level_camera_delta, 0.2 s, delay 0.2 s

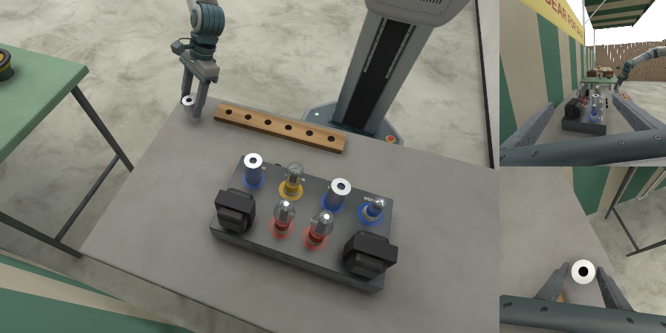R -195 645 621, -32 91 -25, -61 1 79, 62. L 508 447 179, -99 7 12, 12 -11 99, 128. Base. Camera 701, -2 85 53, 100 2 0

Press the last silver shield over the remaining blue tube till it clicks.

R498506498500500500500 L500500500500500500500 B500500500
